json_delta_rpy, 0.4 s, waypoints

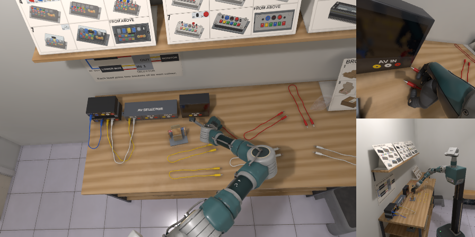R 425 -556 15, 23 9 -97, 19 -98 -4, 17, tips 17 24 107, 17 70 108, 6 43 74, -10 40 66, -21 39 59. Base. Camera 58 -184 1276, 37 -20 -91, -65 -76 -10

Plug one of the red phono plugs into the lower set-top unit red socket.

{"arm": {"position": {"x": 0.0, "y": 0.4, "z": -5.3}, "rotation": {"roll": -3.1, "pitch": -0.2, "yaw": 0.1}, "grip": 0.14, "thumb": {"thumb_x": 0.0, "thumb_y": 3.4, "thumb_z": -0.1}, "index": {"index_x": -0.1, "index_y": -3.4, "index_z": 0.1}, "middle": {"middle_x": 0.0, "middle_y": 0.0, "middle_z": 0.1}, "ring": {"ring_x": -0.1, "ring_y": 0.4, "ring_z": -0.4}, "little": {"little_x": 0.0, "little_y": -1.0, "little_z": 0.0}}, "base": {"forward": 0.0, "left": -0.1, "turn_left": 0.0}}
